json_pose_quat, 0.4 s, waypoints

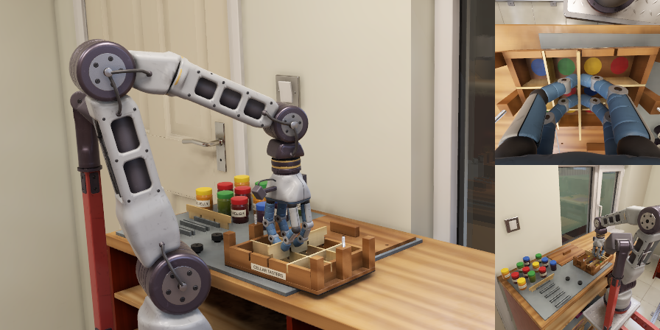R 561 -66 76, 0 0 -100, -13 99 0, 0, tips 19 -4 145, 18 9 146, -18 9 146, -18 -4 146. Base. Camera -418 -1314 601, 56 80 -22, 81 -59 -5
{"arm": {"position": [0.561, -0.066, 0.076], "rotation": [0.001, -0.066, 0.998, -0.002], "gripper": 0.000, "thumb": [0.019, -0.004, 0.145], "index": [0.018, 0.009, 0.146], "middle": [-0.018, 0.009, 0.146], "ring": [-0.018, -0.004, 0.146]}, "base": [0.000, 0.000, 0.000]}

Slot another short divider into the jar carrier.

{"arm": {"position": [0.560, -0.065, 0.067], "thumb": [0.019, 0.021, 0.129], "index": [0.018, -0.029, 0.119], "middle": [-0.018, -0.029, 0.119], "ring": [-0.018, 0.034, 0.117]}}
